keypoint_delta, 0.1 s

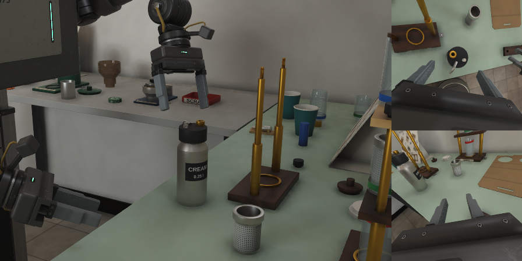R -164 361 717, 90 39 22, 24 -1 -97, 44. L -18 242 995, 17 92 -36, -75 -11 -65, 100. Camera 454, 1 29 96, 100 -2 0

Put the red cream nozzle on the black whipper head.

R464493467515509460490509456 L491511519503487485513488472
